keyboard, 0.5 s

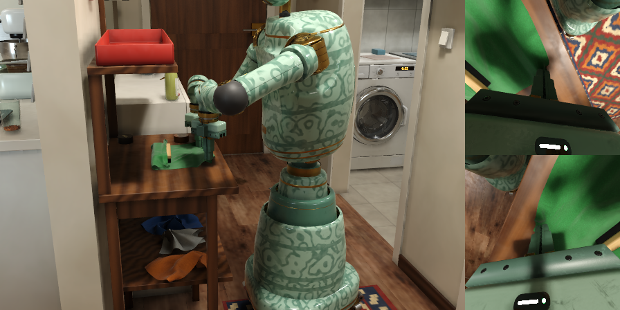R -120 531 1735, 0 100 -1, -56 -1 -83, 2. L -77 513 1540, -1 100 0, 82 1 -57, 2. Base. Camera 1324, 0 31 95, 100 0 0

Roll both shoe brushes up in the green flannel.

R> a1 r5 s1 j1 L> a1 r4 q1 j1 x2
